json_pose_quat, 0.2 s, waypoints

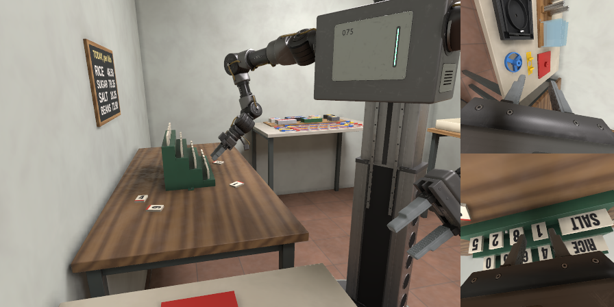R 250 -619 78, 62 -35 -70, 50 87 0, 45. L 492 265 150, 72 -39 -57, 34 -50 79, 47. Base. Camera 983 407 419, -61 -75 -25, -77 64 -4
{"right": {"position": [0.250, -0.619, 0.078], "rotation": [0.374, 0.237, 0.891, -0.100], "gripper": 0.045}, "left": {"position": [0.492, 0.265, 0.150], "rotation": [0.363, 0.817, 0.341, 0.292], "gripper": 0.047}, "base": [0.000, 0.000, 0.000]}

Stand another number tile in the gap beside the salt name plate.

{"right": {"position": [0.161, -0.629, 0.115], "rotation": [0.317, 0.304, 0.890, -0.126], "gripper": 0.049}, "left": {"rotation": [0.368, 0.816, 0.339, 0.289]}}
